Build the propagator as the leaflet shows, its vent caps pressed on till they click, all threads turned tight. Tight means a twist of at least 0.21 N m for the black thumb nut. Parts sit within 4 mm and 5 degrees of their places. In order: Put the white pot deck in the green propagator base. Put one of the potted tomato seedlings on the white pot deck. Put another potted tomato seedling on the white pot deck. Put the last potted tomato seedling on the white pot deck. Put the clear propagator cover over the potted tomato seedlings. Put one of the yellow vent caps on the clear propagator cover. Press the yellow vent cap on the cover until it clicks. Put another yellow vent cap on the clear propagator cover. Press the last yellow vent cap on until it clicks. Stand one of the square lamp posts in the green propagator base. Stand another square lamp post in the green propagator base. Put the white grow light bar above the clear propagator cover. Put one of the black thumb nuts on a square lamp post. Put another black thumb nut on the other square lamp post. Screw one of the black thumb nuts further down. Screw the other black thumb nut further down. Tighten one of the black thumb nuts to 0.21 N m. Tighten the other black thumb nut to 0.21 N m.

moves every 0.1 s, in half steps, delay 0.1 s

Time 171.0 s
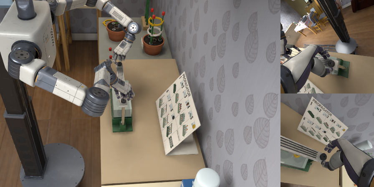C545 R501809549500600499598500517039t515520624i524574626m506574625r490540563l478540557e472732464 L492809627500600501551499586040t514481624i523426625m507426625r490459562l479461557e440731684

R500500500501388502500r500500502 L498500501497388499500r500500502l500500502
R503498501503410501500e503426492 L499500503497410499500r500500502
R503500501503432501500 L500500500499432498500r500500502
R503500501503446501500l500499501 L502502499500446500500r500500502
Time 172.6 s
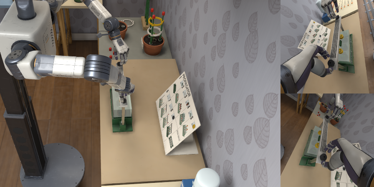C545 R501809549500600500515500599039t515520624i524574626m506574625r490540566l479539559e477698478 L492809627500600500434500575040t514481624i523426625m507426625r490460566l478461559e420725693

R500500500500488500500 L500500500500488500500
R500500500500488500500 L500500500500486500500
R500500500500488500500 L500500500500486500500
R500500500500486500500 L500500500500488500500
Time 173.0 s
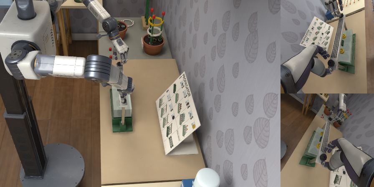C545 R501809549500600500506500600039t515520624i524574626m506574625r490540566l479539559e477699478 L492809627500600500427500569040t514481624i523426625m507426625r490460566l478461559e419725693

R500500500500486500500 L500500500500488500500
R500500500500488500500 L500500500500488500500
R500500500500488500500 L500500500500488500500
R500500500500480500500 L500500500500480500500
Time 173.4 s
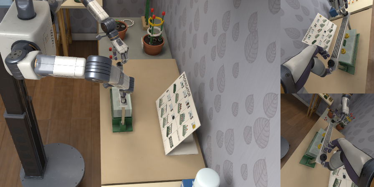C545 R501809549500600500497500600039t515520624i524574626m506574625r490540566l479539559e477700479 L492809627500600500422500562040t514481624i523426625m507426625r490460566l478461559e419725693

R501500502500462500500e504524498 L500500500502462499500
R501500502500446500500e505540497 L500500500502446499500
R502500499500440500500e505550496 L502500499500440500500
R502500499500430500500e506562504 L502500499500428500500
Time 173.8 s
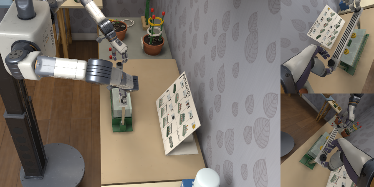C545 R501809550500600500467500595039t515520624i524574626m506574625r490540566l479539559e478707479 L491809627500600500407500537040t514481624i523426625m507426625r490460566l478461559e419728693

R500500500500412500500 L502500499500410500500
R500502500498398501500 L502500499500396500500
R501502502498390501500 L502500499500390500500
R501500502498384501500e505572571 L500502500500384500500e580562446
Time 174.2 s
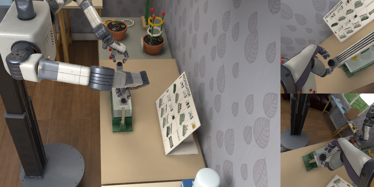C545 R501809549501600500417500556039t515520624i524574626m506574625r490540566l479539559e480717490 L492809627500600499404500473040t514481624i523426625m507426625r490460566l478461559e428737688

R498500501498382501500 L500502500500382500500
R500504496498392501500 L499502498503388501500
R500508500498408501500e496514566 L498508496502408504500
R497514504498432501500e494530538 L497516499502432504500
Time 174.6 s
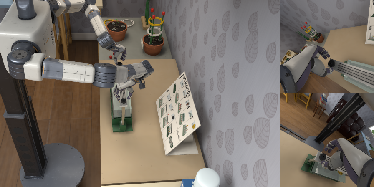C545 R501809549500600501402500479039t515520624i524574626m506574625r490540566l479539559e480726504 L492809627501600499453500411040t514481624i523426625m507426625r490460566l478461559e442749676

R497520504500460500500e496532520 L498524501501458502500
R499520503500478500500e494522512 L499522498501478502500
R500512500 L499512498
hold
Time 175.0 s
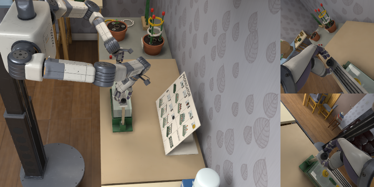C545 R501813549499600500412499453039t515520624i524574626m506574625r490540566l479539559e479731507 L492813627500600500479500402040t514481624i523426625m507426625r490460566l478461559e444754672

hold
hold
R500500500
hold
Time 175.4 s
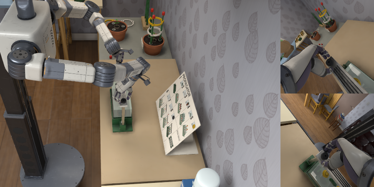C545 R501813549499600500412499453039t515520624i524574626m506574625r490540566l479539559e479731507 L492813627500600500479500402040t514481624i523426625m507426625r490460566l478461559e444754672

R502504499 L503500501
hold
hold
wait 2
Re503478510
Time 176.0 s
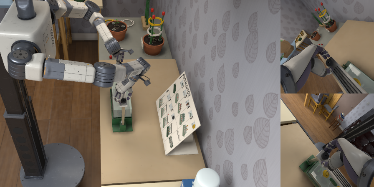C545 R501813549499600500412499453039t515520624i524574626m506574625r490540566l479539559e479731507 L492813627500600500479500402040t514481624i523426625m507426625r490460566l478461559e444754672

Re503460521
Re502460523
R498500501e500460527
Re499464529
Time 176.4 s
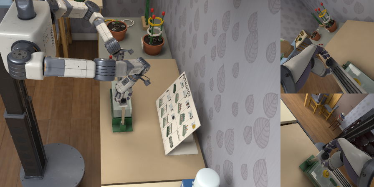C545 R501814549499600500412500453039t515520624i524574626m506574625r490540566l479539559e479723512 L492813627500600500479500402040t514481624i523426625m507426625r490460566l478461559e444754672

Re497466530
R499500498500502500500t500507500i500492500m500493500e498474528 L499500498500502500500t501493500i500507500m500507500
R502498499499508498500t500512500i500487500m500489500e498484510 L502500499499508498500t501488500i500512500m500512500
R502498499499516498500m500489500e503502492 L502502499501516497500t500488500i500512500m500512500
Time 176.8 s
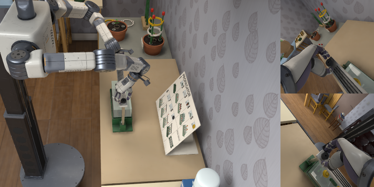C545 R501813549500600500411500454032t515523624i524570626m506570625r490540566l479539559e479718517 L492813627500600500478500403033t515477624i523430626m507430625r490460566l478461559e444753672

R499500498500526500500t500506500m500495500e505514473 L502504499502526499500t500499500i500501500m499500500
R499504498500536500500t500504499i499496499m500499500e504522458 L500504500500536500500t500493497i500501498m499500498r500500499l501500499
R502504499500554500500t502512497i498493498m500496498r500500498l500501498e504530440 L500504500498554501500t501485495i499504497m499503497r500500497l501500497
R502502499500570500500t503519494i498490497m499492497r500500497l500500497e505528427 L500502500500570500500t501482494i499508497m500507497e469460542
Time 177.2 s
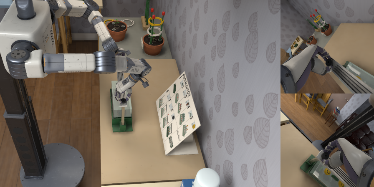C545 R501813549500600499403500474023t514526625i525564626m506565626r490540566l479539559e480722509 L492814627501600500457500409023t515472624i524434625m506434625r490460565l479461559e441750676

R500502500500590500500t504521493i498490496m499491496 L502500499500588500500t501485496r500500497
R500502500502602499500t504522493i498488496m500490496r500500497l501500498 L500500500500598500500t501485496i499511498m500508498r500500497l500500498
R499502498502608499500t504521494m500490496r500500497l501501498 L498500501500604500500l500500498
R499500498500610500500l501501498 L498500501498606501500r500500497l500499498
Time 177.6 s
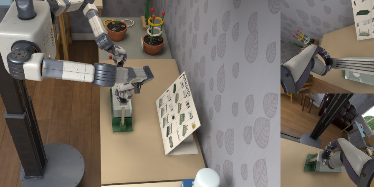C545 R501814549500600499408501539021t514528624i524564626m506564625r490540562l479539556e480722490 L492814627500600500412500453021t516471624i524434625m506436624r490460561l479461556e430739687

R500500500500612500500r500500497l500500498 L500500500498606501500t501483495r500500497l500499498
R501500502502608499500 L500500500497600499500
R501500502502600499500r500501497l500500498 L501500502497588499500r500499498l500499498e478456515
R500500500503590501500 L500500500497576499500
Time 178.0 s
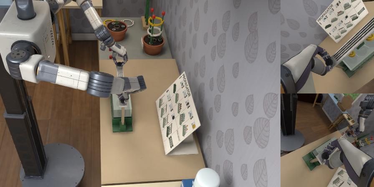C545 R501814549500600499462501592021t514527624i525563626m506564625r490540559l479540554e477715474 L492814627500600500403500525021t516471624i524435625m506436624r490460558l479459553e421729692

R500500500503576501500 L502500499498564501500
R501500502502562499500r499501498l500501499 L502500499500556500500m500506497r499499499l500499499
R501500502499552498500 L503500501500552500500
R501500502500542500500 L501500502500550500500
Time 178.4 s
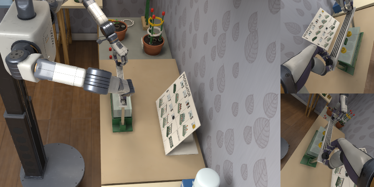C545 R501814549499600500513500599021t514527624i524563626m506564625r490541557l479540552e477705475 L492814627499600500423500564021t516472624i524435625m506437624r490459557l478458552e422725692

R501500502500536500500t504522494r500502499l500501499 L500500500500550500500m500506498r500499499
R502498504502526499500 L499500498500540500500
R501498502501518497500e500494504 L499500498499530498500
R500500500500514500500e499506494 L499500498500522500500
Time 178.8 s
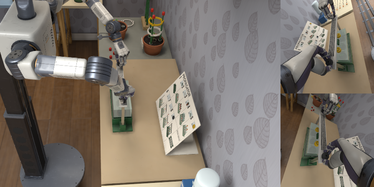C545 R501814549499600500536500593021t514527625i524563626m506564625r490543556l478542551e477701479 L492814627500600500446500584021t516472624i524435625m506436624r490458556l478458551e425725691

R499500498498514501500 L499500498500520500500
R499500498500512500500 L499500498500520500500
R498500501500512500500e499506494 L500500500500520500500
R498500501500514500500t505522493 L500500500500520500500
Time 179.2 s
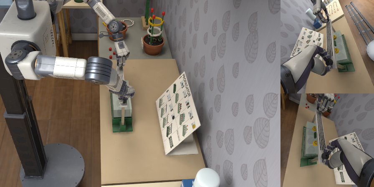C545 R501814549499600500544500590021t514527625i525563626m506564625r490543556l478542551e477702478 L492814627500600500459500591021t516471624i524435625m506436624r490458556l478458551e427726691

R500500500500518500500 L500500500500526500500
R501500502502546499500e498522483 L500500500500554500500
R502500504502578499500e494562456 L500500500500584500500
R501500502500600500500e493600452 L502500499500602500500
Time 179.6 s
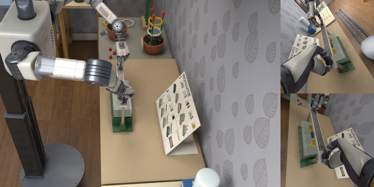C545 R501814549500600500565500576021t515527625i524563626m506564625r490543556l478542551e477707473 L492814627500600500488500599021t516471624i524435625m506436624r490458556l478458551e433729688

R499500498500608500500e492614475 L501500497501606502500e578518454
R499500498500612500500 L501500497501608502500
R500500500500610500500e510570553 L500500500500606500500
R502500504500610500500 L501500502500606500500e569504445
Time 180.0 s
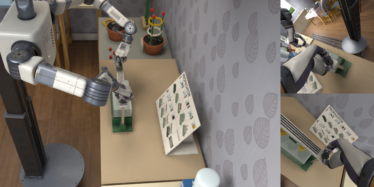C545 R501814549499600501600501509021t515527625i525563626m506564625r490543556l478542551e477726475 L492814627499600500560501580021t516471624i524435625m506436625r490458556l478458551e448733678

R502498504499610498500 L500500504502606499500
R501498502499612498500e503558576 L501500502502608499500
R500500500500608500500e502540574 L500500500502604499500
R498500501500590500500 L500500500502588499500
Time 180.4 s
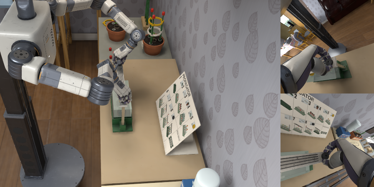C545 R501814549500600501577501436021t515527625i525563626m506564625r490543556l478542551e478737489 L492814627500600499599500517021t516471624i524435625m506436625r490458556l478458551e459732668

R499498503497570499500e498522546 L500498500502568499500
R499498503497538499500 L500498500502538499500
R501500502500514500500
hold
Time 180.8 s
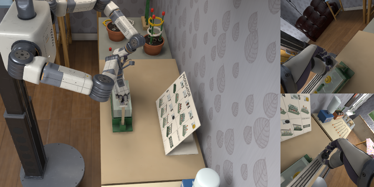C545 R501814549500600500544500410021t515528625i525564626m506564625r490543556l478542551e477740495 L492814627500600500597500476021t516471624i524435625m506436625r490458556l478458551e462732665

hold
hold
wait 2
L498498501
hold
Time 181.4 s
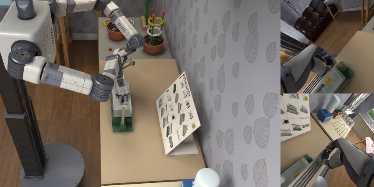C545 R501814549500600501544501410021t516527625i525564626m506564625r490543556l478542551e477740495 L492814627500600500597500476021t516471624i524435625m506436625r490458556l478458551e462732665

hold
hold
Re496512497
Re489534492
R500498500e481552489
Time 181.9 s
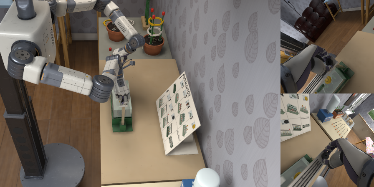C545 R501814549500600501544501410021t516527625i525564626m506564625r490543556l478542551e476743494 L492814627500600500597500476021t516471624i524435625m506436625r490458556l478458551e462732665

Re476558492
Re475556494
hold
hold
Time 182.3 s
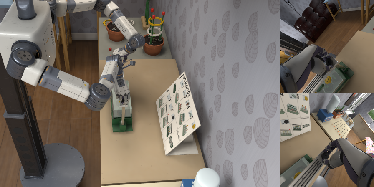C545 R501814549500600501544501410021t516527625i525564626m506564625r490543556l478542551e472753493 L492814627500600500597500476021t516471624i524435625m506436625r490458556l478458551e462732665

Re496506500
hold
hold
hold
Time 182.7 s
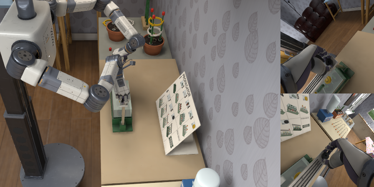C545 R501814549500600501544501410021t516527625i525564626m506564625r490543556l478542551e471754493 L492814627500600500597500476021t516471624i524435625m506436625r490458556l478458551e462732665

Re510482502
Re520462504
Rt502522493m500491497e523450507
Rt502520494i498489497m500492497e522448509 Lt500485495i498509497
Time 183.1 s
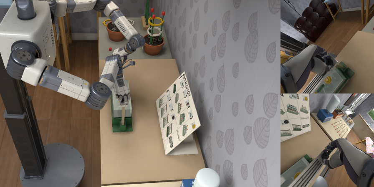C545 R501814549500600501544500410021t516527625i525564626m506564625r490543556l478542551e474748493 L492814627500600500597500476021t516471624i524435625m506436625r490458556l478458551e462732665

R498494501500498500500t501509498i499495499m500496499e517458507 L500494500500498500500t500493498i499504499m500503499
R497488499498494501500t501499500i500501500m499500500e508476503 L500488500500494500500t500501500i500499500m500499500e502488504
R498480501498480501500t501497500i500502500m500502500e506476490 L500480500500480500500t500502500i501497500m500497500
R497476499500460500500t500496500i500504500m500505500 L500474500500460500500t500504500i500495500m500495500
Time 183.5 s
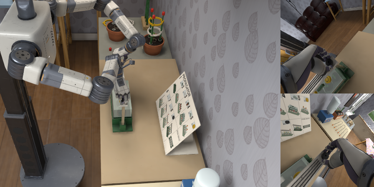C545 R501812549500600500550500413025t516525625i525566626m506565626r490543556l478542551e477741493 L492812627500600501598500482025t515473624i524433625m506435625r490458556l478458551e462730666

R500480500500430500500t500492499i500510499m500510499r500499502l500499501 L498480501500430500500t500507500i500492500m500492500r500502502l500501501
R499490498500404500500t499494500i499509499m500508500r500498506l501498505e504450438 L498490501500404500500i500494500r500502506l501503503
R500496500500388500500t500497500i499505500r500499504l500499504e499442425 L498496501500388500500i500497500l500501503
R500498500500386500500i499501500r500497504l500499503 L500498500499384498500l501501505
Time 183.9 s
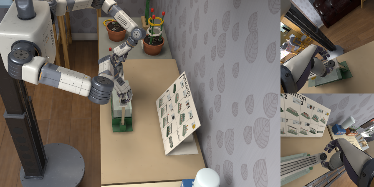C545 R501809549500600500591500460041t515519624i524575625m506574625r490542560l478540555e478731482 L492809627500600501590500544038t515480624i524426625m506427625r490460561l478460554e454730674

R500498500500384500500t500501500i500499500r500498504l500500502e484446417 L500500500497384499500r500500502l500501504e427494560
R497498499502384499500e480444421 L500500500497384499500r500500502l501501504
R497500499503382501500l501500502 L498502501500382500500r500500502
R500502500501384502500r500500502e485432460 L498500501500382500500r500500502l500500502e413480551
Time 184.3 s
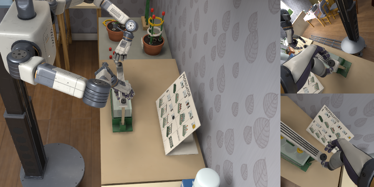C545 R501809549500600500591500541039t515520624i524574625m506574625r490539564l478540557e474720466 L492809627499600501527499596039t515480624i524426625m506427625r490460564l479461558e438729685

R503500501500394500500l500500502 L498500501499394498500r500500502l500500501
R503498501502408499500r500501501e510406540 L500500500499408498500
R504500503503420501500r500501501 L498502501499420498500r500500501
R504498500501442502500 L500500500499440498500
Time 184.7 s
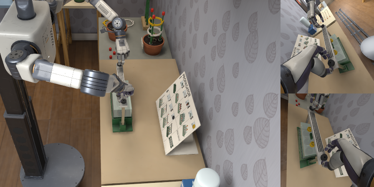C545 R501809549501600500544500590039t515520624i524574625m506574625r490540566l478540559e475702472 L492809627499600501460499592039t515480624i524426625m506427625r490460566l479461559e425724691

R503498501500468500500l501499501 L500500500497466499500
R501498502502482499500 L501500497499482498500
R500498500503486501500e501502502 L499500498500486500500
R501500497501488502500 L499500498500486500500
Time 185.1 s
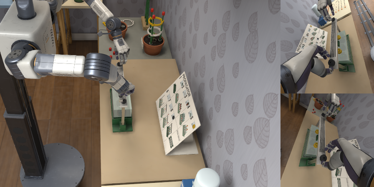C545 R501809550501600501527499596039t515520624i524574625m506574625r490540566l479539560e476697478 L492809627500600500443500582039t515480624i524426625m506427625r490460566l479461559e422724692

R501502497498486501500e500512491 L500500500500486500500
R500502500498486501500 L500500500500488500500
R500500500500486500500 L500500500500488500500
R500500500500486500500 L500500500500486500500
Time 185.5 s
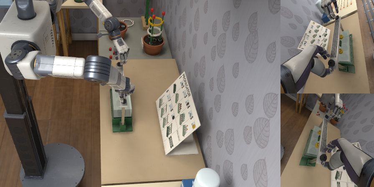C545 R501809549500600500517500599039t515520624i524574625m506574625r490540566l479539560e476699477 L492809627500600500436500576039t515480624i524426625m506427625r490460566l479461559e421723693

R500500500500486500500 L500500500500486500500
R500500500500486500500 L500500500500486500500
R502500499500486500500 L500500500500486500500
R500500500500486500500 L500500500500486500500
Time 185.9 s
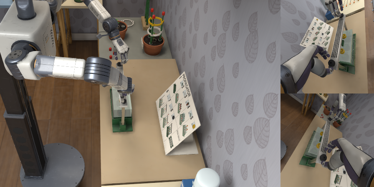C545 R501809549500600500507500600039t515520624i524574625m506574625r490540566l479539560e477700477 L492809627500600499428500569039t515480624i524426625m506427625r490460566l479461559e421724693

R500500500500488500500 L500500500500486500500
R500500500500488500500e502498508 L500500500500486500500
R500500500500486500500 L500500500500488500500
R501500502500484500500 L500500500500486500500
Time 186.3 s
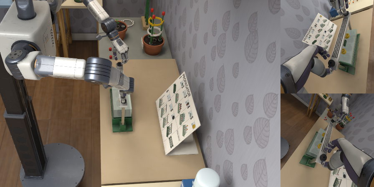C545 R501809549500600500497500600039t515520624i524574625m506574625r490540566l479539560e477701478 L492809627500600499422500562039t515480624i524426625m506427625r490460566l479461559e420724693

R501500502500472500500 L498502501501472502500
R499500503500454500500e504530498 L497502499501454502500
R500500500500442500500e505552493 L500500500500442500500
R501500497500440500500e505556497 L502498499501438497500
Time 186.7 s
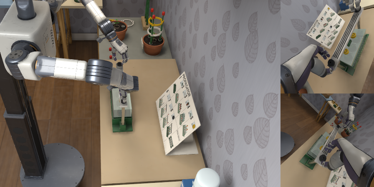C545 R501809550500600500468500595039t515520624i524574625m506574625r490540566l479539560e478707478 L492809627499600500407499537039t515480624i524426625m506427625r490460566l479461559e419726693

R501500497500424500500e509564514 L502498499502424499500
R500502500500406500500 L501500497500406500500
R503502501498394501500e510570562 L504500498499392498500
R501502502498388501500 L503502501500386500500
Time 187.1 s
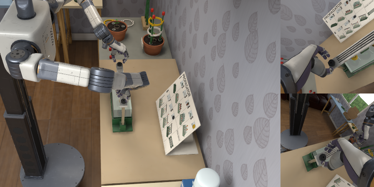C545 R501809549500600501418500557039t515520624i524574625m506574625r490540566l479539560e480720485 L492809627500600499403500474039t515480624i524426625m506427625r490460566l479461559e427733689

R500502500498384501500 L501500502501382502500e586556443
R498498501498384501500e503518594 L500500500501384502500
R496504502498396501500e497524572 L499504498503396501500
R498510501498414501500e495532549 L496512497503414501500
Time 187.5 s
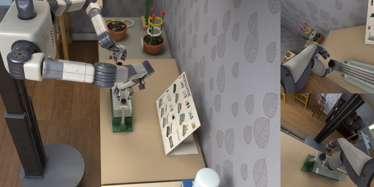C545 R501809549499600500402500480039t515520624i524574625m506574625r490540566l479539560e480726502 L492809627501600499452500412039t515480624i524426625m506427625r490460566l479461559e443744678

R498518501499442498500e496534529 L499520498501442502500
R498524501499468498500e494526516 L499524498501468502500
R500518500e496516511 L500518500501486502500
R498508501500496500500
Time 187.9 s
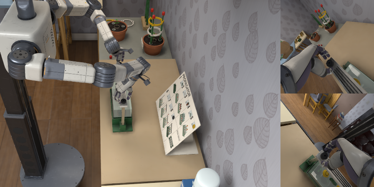C545 R501813549500600500411500453039t515520624i524574625m506574625r490540566l479539560e479731506 L492813627501600500479500402039t515480624i524426625m506427625r490460566l479461559e447749672

hold
hold
hold
Re503490507
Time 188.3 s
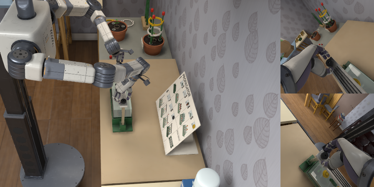C545 R501813549500600500412500453039t515520624i524574625m506574625r490540566l479539560e479731506 L492813627500600500479500402039t515480624i524426625m506427625r490460566l479461559e447749672

Re504476513
Re504468518
R501500502e502466523
Re501464530
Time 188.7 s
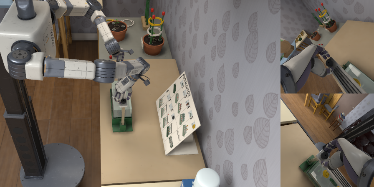C545 R501813549500600500412500453039t515520624i524574625m506574625r490540566l479539560e480726510 L492813627500600500479500402039t515480624i524426625m506427625r490460566l479461559e447749672

R500500500t500504500i500496500m500496500e500466527 Lt500497500i500504500m500503500
R501500497500506500500t500512500i500488500m500488500e500480513 L499500498500506500500t500489500i500512500m500511500
R500500496500512500500t500512500i500488500m500488500e502498495 L501500497500512500500t500489500i500512500m500511500
R500500496500524500500t500502500i499499500m500499500e504516476 L501502497500524500500t500490500i500506500m500507500
